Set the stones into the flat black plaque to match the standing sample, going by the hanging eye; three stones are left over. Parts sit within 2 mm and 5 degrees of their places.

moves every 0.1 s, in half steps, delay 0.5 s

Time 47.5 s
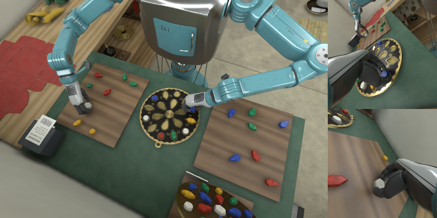C566 R398677333500600500513500401035t515521624i521572625m504571625e385642426 L519678325500600500600500491020t516471624i522436625m504437625e612622338

R500500500t500504499m500498499 L502476498t500503500i500498500
R500490500t501510498i500497499m501496498 L510462498498504500500t500499500m500501500
R504478500t501512498i500495499m501495499 L524458495500508500500m500502500
R516466499 L549470488500514500500
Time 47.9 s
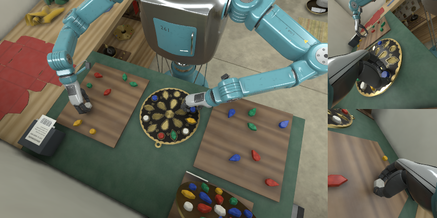C566 R398677333500600500513500401029t515523624i521567625m504567626e385642426 L519678325500600500600500491029t516475624i522432625m504431625e612622338

R532462496m500495499 L569484483500520500500m500501500
R559472491500498502500i500494498 L583494480500524498500
R585486488 L589498478500526500500
R603494487500498500500e520510459 L593502478502528500500
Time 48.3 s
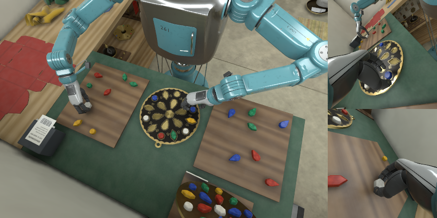C566 R398675332500600500513500401028t515524624i521567625m504566625e385642426 L521672325500600500599500489037t515479624i522429625m504427625e613620338

R613498485 L595502479502530500500
R617500486500496500500 L595500479500530498500
R619500484 L595502479500528498500
R619500484500496498500 L595502477500528498500
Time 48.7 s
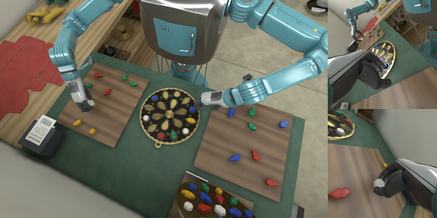C566 R407669331499600500513500401027t516525624i521566625m504566626e385641423 L535669322500600500597500475035t515478624i522429625m504428625e620616345

R619500484 L595500477500528498500
R617500486500496500500 L595500479500528498500
R617500486 L595502479500530498500
R617500486500498500500 L595502479500530498500
